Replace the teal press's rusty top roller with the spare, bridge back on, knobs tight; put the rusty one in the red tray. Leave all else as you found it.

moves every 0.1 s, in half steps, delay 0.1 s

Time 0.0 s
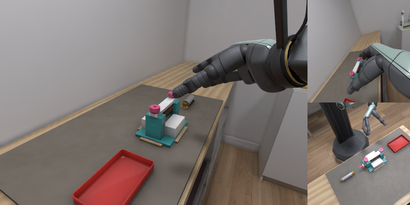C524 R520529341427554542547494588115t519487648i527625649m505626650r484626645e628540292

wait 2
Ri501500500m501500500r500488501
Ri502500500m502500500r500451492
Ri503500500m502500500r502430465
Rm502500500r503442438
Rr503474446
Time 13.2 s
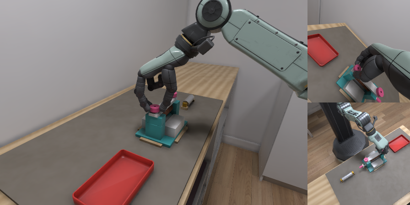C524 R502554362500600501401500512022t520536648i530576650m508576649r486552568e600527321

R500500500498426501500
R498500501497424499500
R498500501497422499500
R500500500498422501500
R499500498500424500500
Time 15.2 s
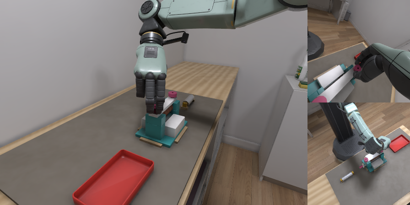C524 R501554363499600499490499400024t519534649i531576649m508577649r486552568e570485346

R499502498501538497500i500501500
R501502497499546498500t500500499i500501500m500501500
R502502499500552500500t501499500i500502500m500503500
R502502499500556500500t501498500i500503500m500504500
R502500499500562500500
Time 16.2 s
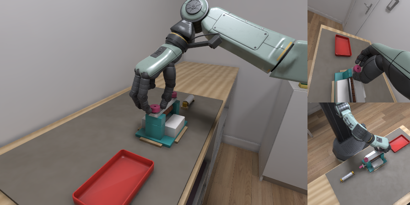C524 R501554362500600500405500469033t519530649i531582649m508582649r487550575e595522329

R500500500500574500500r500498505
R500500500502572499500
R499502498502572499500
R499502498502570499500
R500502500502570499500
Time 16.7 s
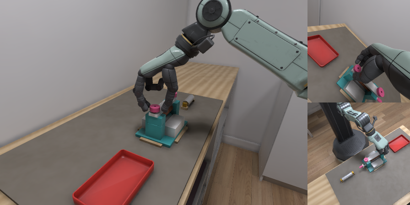C524 R502554362500600499408500538034t519530649i531582650m508583650r487548580e602529317

R498502501502570499500
R498502501501570497500
R498500501501570497500
R499500498501572497500
R499502498501574497500
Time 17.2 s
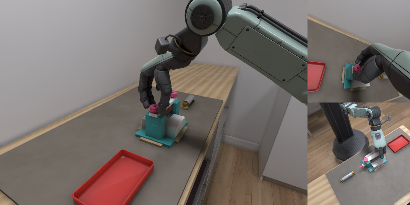C524 R502554362499600499453500588034t519530649i531582650m508583650r487548580e596527311

R498500501501576497500
R498500501501578497500
R500500500501580497500
R499500498500580496500
R499498498498576496500
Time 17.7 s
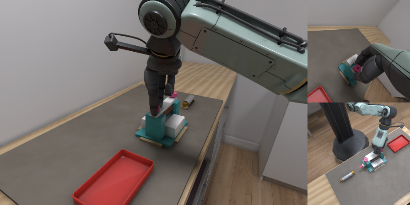C524 R501555363499600500519500598034t519530649i531582650m508583650r487548580e583519310

R500498500499564498500
R500498500501548497500
R500498500499526498500
hold
hold
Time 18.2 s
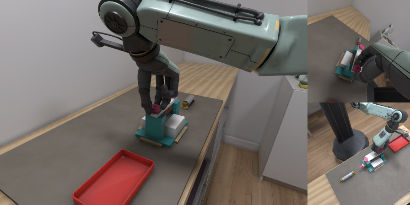C524 R501555362500600500560500580034t519530649i531582650m508583650r487548580e569506313

hold
Rt501503500i500495500m500496500
Rt501505500i500494500m500494500
Ri500494500m500494500
R500500500500498500500t500504500
R500500500500494500500t500503499i499497499m500499499
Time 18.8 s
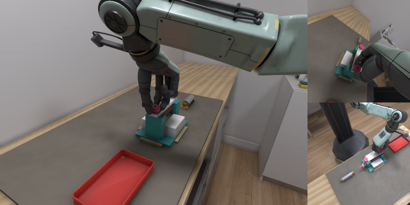C524 R501554362500600500560500580025t520533649i531577650m508577650r487548580e569505313

R500500500500486500500t501508498i499495498m500497498r500501497
R500500500500468500500t501514496i499492497m500494497r500500496
R500500500500450500500t501514496
R502498499500434500500t501514496i499493498m500494498r500500497
R502498499501424502500r500500497
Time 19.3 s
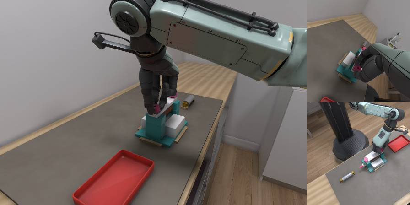C524 R501554362500600499538500592021t520535648i531575650m508576649r487548576e575512311

R500500500501422502500r500500497
R500500500501422502500i499492498r500501497
R500500500501422502500t500513497r500501497
R500500500500424500500
R500500500500428500500r500501497
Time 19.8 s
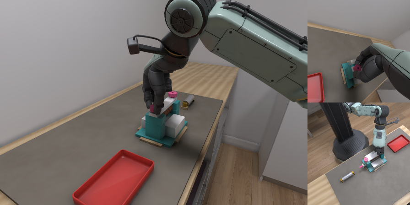C524 R501554362500600500458500591021t520535648i531575650m508576649r487549571e595527311

R500500500498428501500
R500500500498428501500
R500500500501430502500r500502498
R500500500501430502500
R500500500498430501500
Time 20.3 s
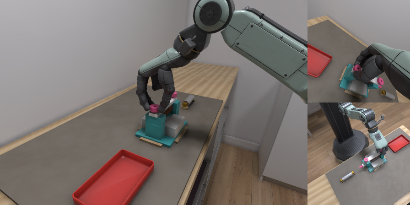C524 R501554362500600501410500543021t520535648i531575650m508576649r486552567e601529317

R500500500498430501500
R500500500498430501500
R500500500500428500500
R499500498500424500500
R499500498500422500500
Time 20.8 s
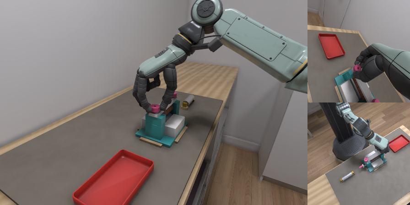C524 R501554363500600501403500476021t520535648i531575650m508576649r486552567e596522329

R500500500497422499500
R500500500497424499500
R500500500500428500500
R499500498500434500500
R499500498500440500500
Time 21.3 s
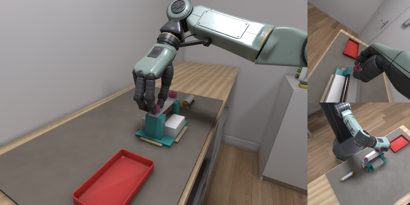C524 R501554363500600500444500417021t520535648i531575650m508575649r486552567e581504341

R499500498500446500500
R499500498500454500500
R499500498500460500500
R501500497502468499500
R499500498502476499500
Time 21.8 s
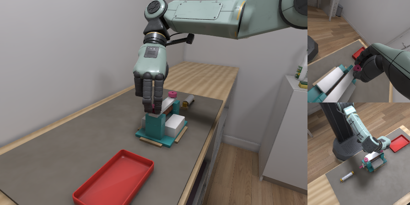C524 R501554363499600499484499401021t520535648i531574650m508575649r486552567e571488345

R499500498500486500500t500515496i499494499m500496499
R502500499500494500500
hold
R499500498
hold
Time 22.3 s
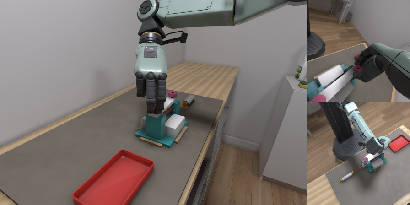C524 R501554363500600499497499400021t519535648i531574650m508576650r486552567e567479346

Rt501513496i499495498
Rt500506498i499498499m500498499
R499500498502502499500t500500501i500500501m500501500
R499500498502510499500t500499500i500501500
R500502500500522500500m500501500
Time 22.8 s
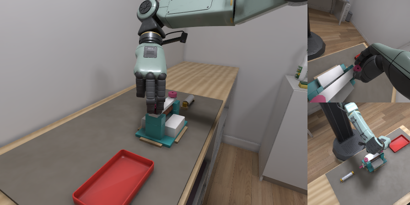C524 R501554362500600500494500400024t519532649i531575651m508577650r486552567e568482346

R500502500500530500500t500500499i500501499m500501500
R500502500500538500500i500502500m500502500
R500500500500544500500t501496500i500507500m500505500r500499501
R502500499500552500500t501496500i500507500m500505500r500498506
R502500499500558500500
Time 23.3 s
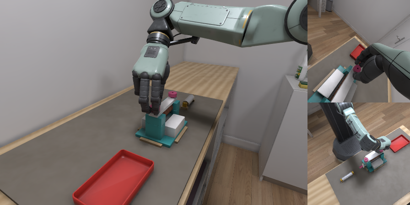C524 R501554362500600500456500410033t519529648i531582650m508581650r487551569e579501341

R502502499500562500500t501500500i500501500r500499506
R500502500501568502500t500501500r500499506
R501502502501574502500r500499506
R500500500500578500500t500501500r500499504
R500500500500578500500r500499502
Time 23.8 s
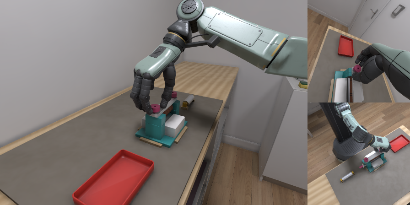C524 R502554363500600500413500451035t520529648i531583650m508582650r487549578e591517333

R500502500500578500500
R499502498500576500500r500500501
R499502498502572499500
R500502500502572499500
R498500501502570499500
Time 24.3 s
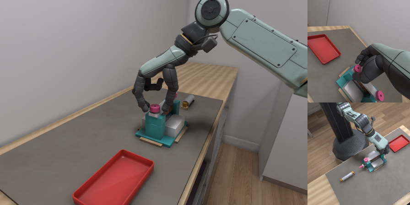C524 R502554362500600499404500529034t520529648i531583650m508583650r487549580e601528319

R498500501502570499500
R500502500502570499500
R499502498502570499500
R497502499501572497500
R498502501501574497500
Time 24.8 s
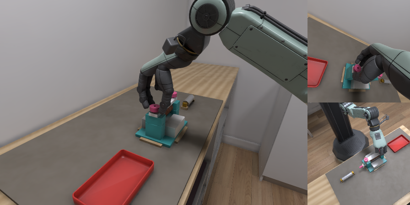C524 R502554362499600499439500579034t520529648i531583650m508583650r487549580e599529312

R500502500501574497500
R499500498501576497500
R497500499501578497500
R498500501500580496500
R500500500498578496500
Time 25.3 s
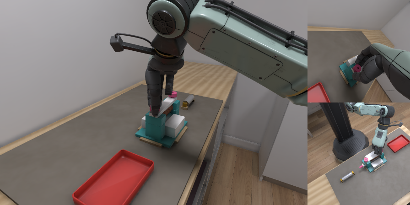C524 R501555363499600500516500599034t520529648i531583650m508583650r487549580e582518310

R500498500499574498500
R500498500501562497500
R499496498499544498500
R501498497499522498500
hold
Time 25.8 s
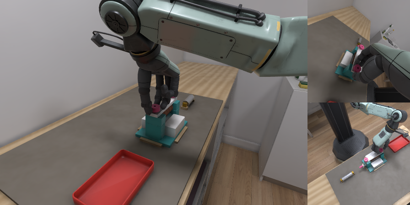C524 R501554362500600500561500579034t520529648i531583650m508583650r487549580e569505313

hold
hold
Rt500502500i500497500m500498500
Rt500504500i500495500m500495500
Rt500504500i500495500
R500500500500498500500t500504500i500495500m500495500
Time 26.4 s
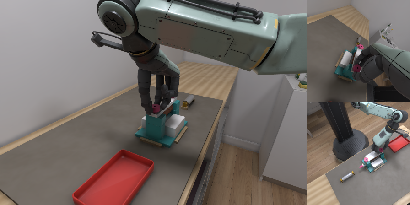C524 R502554362500600500561500579027t520533648i531578650m508578650r487549580e569505313

R500500500500494500500t500504500
R500500500500486500500t500502500i499498500m500499500
R500500500500468500500t500507498i499496498m500497498r500500497
R500500500500450500500t501513496i499493497m499495497r500500496
R500500500500436500500t501514496i499493498m499494498
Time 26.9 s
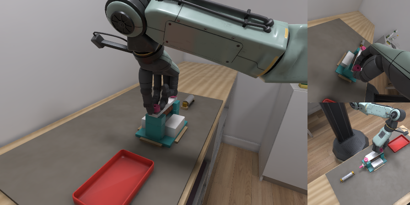C524 R501554362501600500540500592022t520535648i531576649m508576649r487549577e575512311

R500500500501424502500i499493498m500494498r500500497
R501498502501420502500r500500497
R500500500500420500500t500513497i499493498r500500497
R500500500500422500500r500501497
R500498500499426503500r500501497
